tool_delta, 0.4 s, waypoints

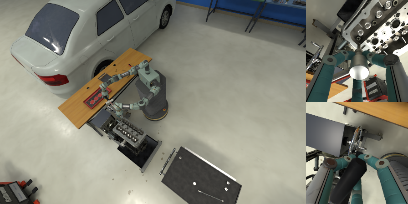R -813 1519 969, -21 97 -15, 74 25 62, 5, tips 0 -10 146, 9 5 147, -9 5 146. L -545 1496 656, -10 98 -15, 65 -5 -76, 15, tips 0 21 146, 12 -5 145, -11 -6 145. Base. Camera 2515, -7 87 49, 100 9 0

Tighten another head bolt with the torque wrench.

R500500498500500501495t499504499i500500499m502497499 L500500498500500500510t501465477i468525468m524522478 B505501500
